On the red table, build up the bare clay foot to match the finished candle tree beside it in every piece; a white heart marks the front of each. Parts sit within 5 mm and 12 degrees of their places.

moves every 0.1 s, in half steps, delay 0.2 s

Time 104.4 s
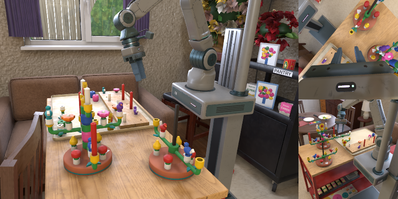C519 R490556480532594488468499405038e535457532

R435528607501466494500
R435530607501468494500
R437532605501468494500
R437534605501468494500
R435534605503468494500
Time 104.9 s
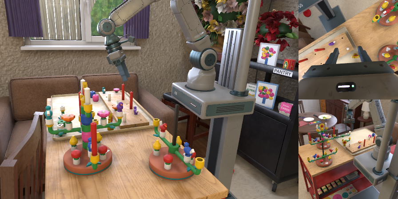C519 R473564509540592499498500400060e522462536

R435536605503468494500
R435538605503466494500
R435538605503466494500
R437540605503468494500
R437542603502470496500
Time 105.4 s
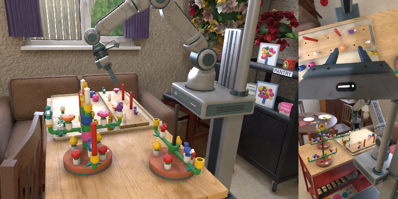C519 R456574537543589513529500404060e506473542

R435544603504468496500
R435546603504468496500
R435550601504468496500
R435552601504468496500
R437554599504468496500
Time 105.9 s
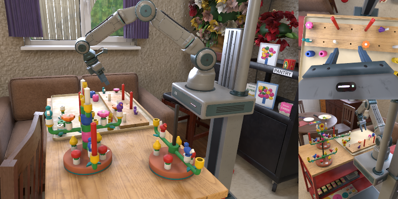C519 R439585564542586527555499416060e492487550

R437558597506468497500
R442564589506470499500
R449566576504474498500
R466554549502484500500
R482540525
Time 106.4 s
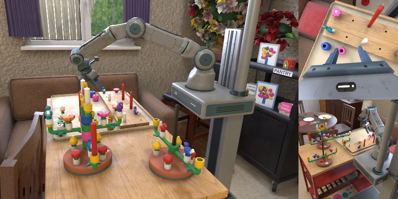C519 R424601590536583542576499435060e481508558

R493520507502498502500
hold
R498500498
hold
R500502498
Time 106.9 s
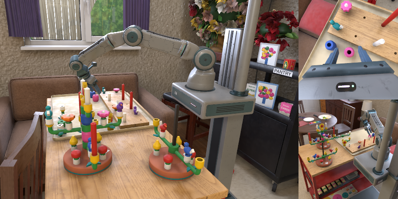C519 R420608595534583544579500439060e478518561

R500514496
R499526494500498500500
R498536496
R500540498
R502534498
R500522498
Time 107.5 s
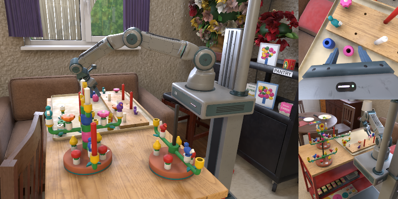C519 R420613594534583545580500440060e477521560

R500510500
hold
hold
R500500500500500500460
R500500500500500500460
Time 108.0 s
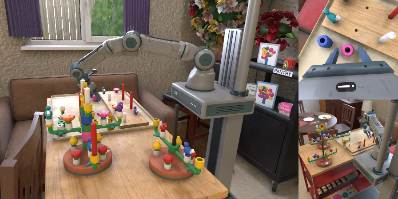C519 R420618594534583545580500440060e477524560

R500500500500500500460
R500500500500500500467
hold
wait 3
R500482500
R502464496
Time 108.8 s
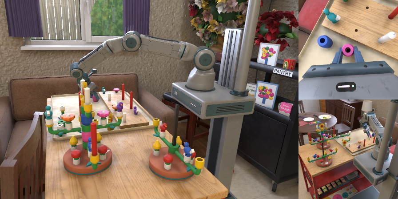C519 R420618594534583545580500440033e476525560

R512444479500502502500
R526436458500504500500
R540428431500508500500
R554432412500510498500
R559436403500510498500
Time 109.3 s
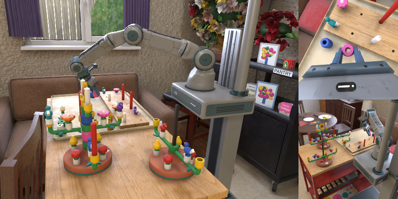C519 R422608590534583544579500439033e479514558

R561442399500510498500
R561446399500510500500
R561448397500510500500
R561450395498510498500
R561454395498508498500
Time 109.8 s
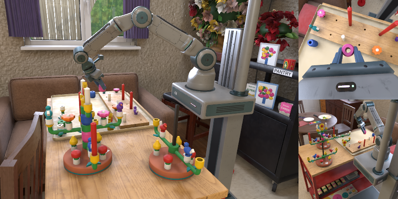C519 R437592565537583541574501432033e489493546

R563456395500510498500
R563456395500510498500
R563458395500510498500
R561458395500510500500
R563460395500510500500
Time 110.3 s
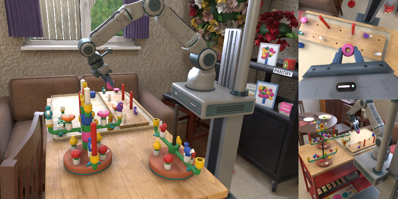C519 R453579537541583538568500426033e501481535

R563462393500508498500
R563462393500508498500
R561464393498510500500
R561464395498510500500
R563466395500510498500
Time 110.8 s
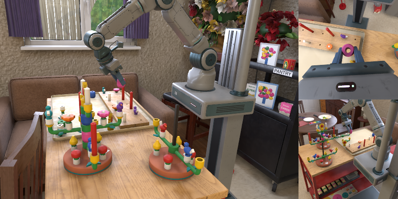C519 R470569509544583535561501421033e511474526

R563468393500510498500
R564470391500508500500
R563470393498508500500
R563474393498510500500
R564476391500510498500
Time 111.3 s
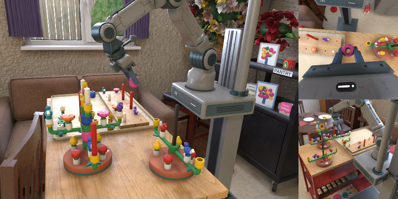C519 R486560480547583531554501416033e518473516

R564478391500510498500
R564482391500510500500
R564488391498510500500
R561498395498510500500
R554508406498510500500
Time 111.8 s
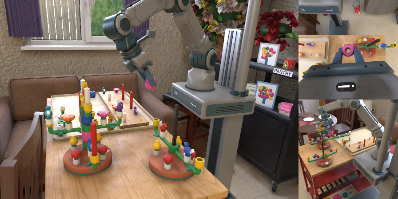C519 R503554451549583527547501412033e524478504

R538520437
R519524468
R505518490
hold
hold
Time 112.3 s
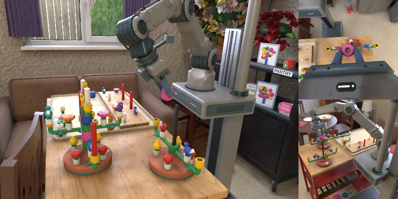C519 R515557430551583523542500409033e526487493

hold
R514502501
R528504502
R538506505
R538508505
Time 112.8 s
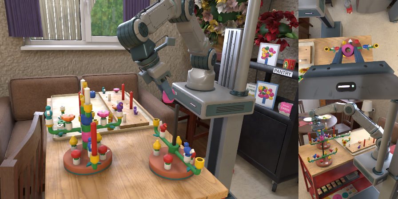C519 R517558430551583523541500409033e527487493

R526508502
R514508501
R504508500
R500510500
R500510500
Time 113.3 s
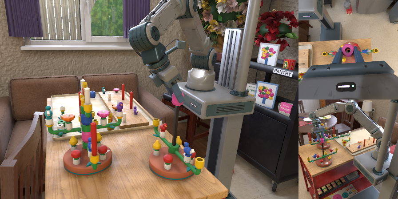C519 R524560431551583523541500409033e530483494

R500508500
R500504502
hold
hold
hold
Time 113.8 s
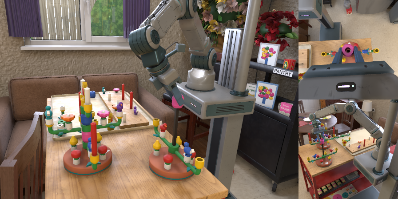C519 R524562431551583523541500409033e530484493

R500516500
R500534500
R500556500
R500572500
R498580500
R498582500
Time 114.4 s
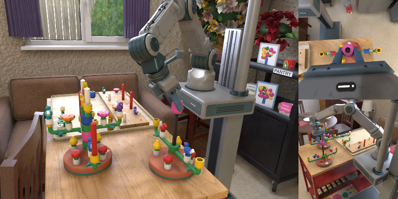C519 R524569431551583523541500409033e529486492

R500580498
R500576498
R500562500
R498546500
R498530500
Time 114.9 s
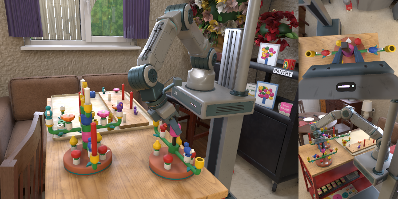C519 R524590431551583523541500409033e525496487

R500520498
hold
R500502498500502500517
hold
R500502500500500500500
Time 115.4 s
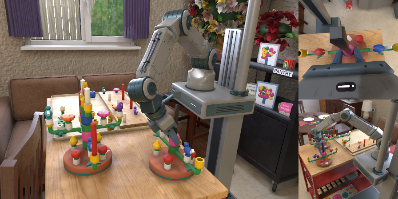C519 R524598431551583523541500409033e524500485

hold
hold
hold
R500480502
R500458502
R500424502
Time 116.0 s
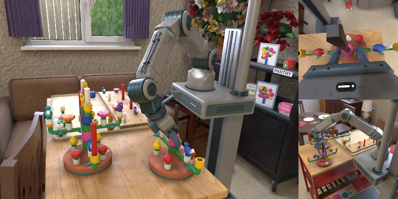C519 R524598431551583523541500409050e524500485

R500396500
R500376500
R500374504
R493392511500508500500
R482414523502520498500
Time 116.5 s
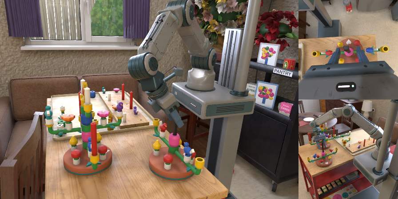C519 R524577431551583523541500409050e527489490

R458440549502540498500
R434462571500556500500
R416484585500566500500
R408500584500566500500
R405514580500566498500
